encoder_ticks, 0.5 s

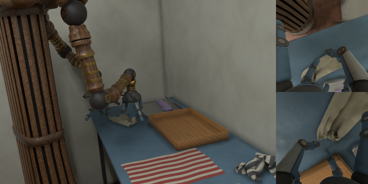R joints 84 11 -112 106 11 -101 46, 489 -103 77, 0 0 -100, 96 -27 0, 26, tips 0 -23 179, 146 0 157, 0 23 179, -146 0 158. L joints 50 59 -136 119 33 -73 7, 394 120 73, 10 0 -99, -9 100 -1, 30, tips 0 25 179, 145 0 159, 0 -25 179, -145 0 158. Torso joints 583. Base. Camera -579 -1548 725, 59 76 -26, 77 -63 -8
3000,2176,776,3253,2169,896,2572,26,0,-23,179,146,0,157,0,23,179,-146,0,158,2619,2721,503,3402,2418,1216,2129,30,0,25,179,145,0,159,0,-25,179,-145,0,158,583,0,0,2048

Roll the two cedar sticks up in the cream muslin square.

2958,2218,811,3266,2213,890,2392,26,0,-23,179,146,0,157,0,23,179,-146,0,158,2619,2721,503,3402,2418,1216,2129,30,0,26,179,147,0,157,0,-24,179,-147,0,158,583,0,0,2048
